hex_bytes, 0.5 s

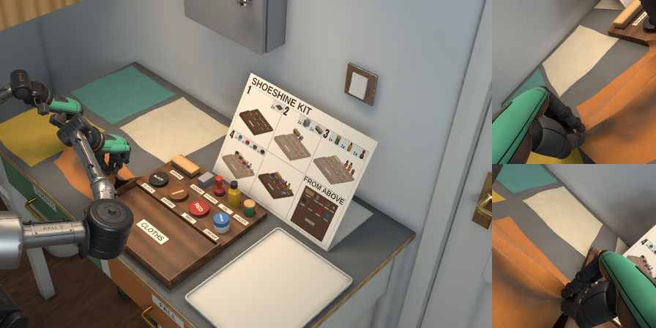R -346 1094 1275, -1 100 1, 63 0 78, 0, tips 16 30 124, 24 44 123, 6 44 123, -11 43 56, -22 42 51. L -482 1093 1419, 0 100 0, -84 0 -55, 0, tips 15 -36 124, 22 -47 125, 3 -46 123, -10 -43 56, -22 -42 51. Base. Camera 1172, 0 65 76, 100 -1 0

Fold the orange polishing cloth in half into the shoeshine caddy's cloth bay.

7FB8047CD800800800FFF8008008008008008008008008008008008008008008007FC7FF7D0800800800FFF800800800800800800800800800800800800800800800800800800
